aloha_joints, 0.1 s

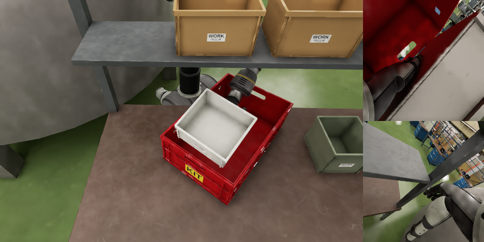R joints 124 16 -75 98 -91 105 -99, 430 45 608, 0 0 -100, 100 0 0, 81, tips 13 -10 103, 18 89 104, 3 90 105, -11 90 102, -24 88 86. L joints 2 74 -35 75 -89 -53 -9, 494 633 287, 57 15 81, -77 -22 59, 24, tips 47 -87 62, 22 -120 81, 4 -129 85, -15 -120 84, -34 -103 71. Torso joints 359. Camera 1020 983 1020, -43 -47 -77, -73 68 -1
[0.035, 1.299, -0.608, 1.302, -1.558, -0.917, -0.153, 0.30, 0.047, -0.087, 0.062, 0.022, -0.120, 0.081, 0.004, -0.129, 0.085, -0.015, -0.120, 0.084, -0.034, -0.103, 0.071, 2.166, 0.275, -1.307, 1.706, -1.590, 1.825, -1.720, 1.00, 0.013, -0.010, 0.103, 0.018, 0.089, 0.104, 0.003, 0.090, 0.105, -0.011, 0.090, 0.102, -0.024, 0.088, 0.086, 0.359]

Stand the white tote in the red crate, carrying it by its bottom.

[0.063, 1.281, -0.617, 1.281, -1.573, -0.870, -0.155, 0.30, 0.047, -0.087, 0.062, 0.022, -0.119, 0.082, 0.004, -0.129, 0.085, -0.015, -0.121, 0.081, -0.034, -0.103, 0.071, 2.166, 0.276, -1.307, 1.707, -1.590, 1.825, -1.720, 1.00, 0.013, -0.010, 0.103, 0.018, 0.089, 0.104, 0.003, 0.090, 0.105, -0.011, 0.090, 0.102, -0.024, 0.088, 0.086, 0.359]
